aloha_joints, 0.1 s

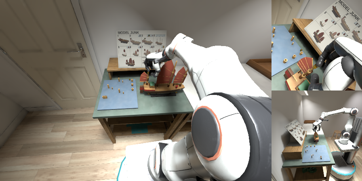R joints 17 -10 114 21 54 -71, 566 -39 220, 9 3 -100, 93 36 9, 11, tips 25 43 155, 25 89 155, 9 62 105, -14 57 94, -30 56 84. Torso joints 382. Base. Head -8 47. Camera 19 145 648, 67 -10 -73, -14 -99 0
[0.301, -0.172, 1.983, 0.360, 0.948, -1.240, 0.08, 0.025, 0.043, 0.155, 0.025, 0.089, 0.155, 0.009, 0.062, 0.105, -0.014, 0.057, 0.094, -0.030, 0.056, 0.084, 0.382, 0.000, 0.000, 0.000, -0.140, 0.822]

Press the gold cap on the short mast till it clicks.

[0.300, -0.170, 1.988, 0.358, 0.944, -1.238, 0.09, 0.025, 0.042, 0.155, 0.024, 0.091, 0.157, 0.008, 0.062, 0.105, -0.014, 0.057, 0.093, -0.030, 0.056, 0.084, 0.382, 0.000, 0.000, 0.000, -0.140, 0.821]
